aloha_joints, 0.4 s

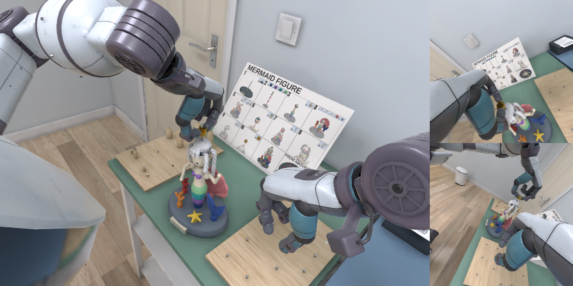R joints 146 56 -91 131 111 -59 -5, 520 -62 222, 0 -2 -100, 19 98 -2, 7, tips 21 38 153, 23 78 155, 8 54 93. L joints 143 60 -77 139 78 -101 87, 560 193 271, 3 1 -100, -98 -21 -3, 7, tips 24 -37 133, 27 -74 135, 9 -54 86. Torso joints 294. Camera 239 -167 609, 57 56 -60, 74 -67 8
[2.498, 1.056, -1.351, 2.430, 1.357, -1.769, 1.512, 0.06, 0.024, -0.037, 0.133, 0.027, -0.074, 0.135, 0.009, -0.054, 0.086, 2.541, 0.985, -1.591, 2.282, 1.945, -1.027, -0.084, 0.06, 0.021, 0.038, 0.153, 0.023, 0.078, 0.155, 0.008, 0.054, 0.093, 0.294]

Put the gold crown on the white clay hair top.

[2.490, 1.037, -1.364, 2.435, 1.340, -1.807, 1.588, 0.03, 0.024, -0.039, 0.132, 0.027, -0.072, 0.134, 0.009, -0.054, 0.086, 2.542, 0.985, -1.591, 2.283, 1.945, -1.028, -0.084, 0.06, 0.022, 0.038, 0.153, 0.023, 0.079, 0.155, 0.008, 0.054, 0.093, 0.294]
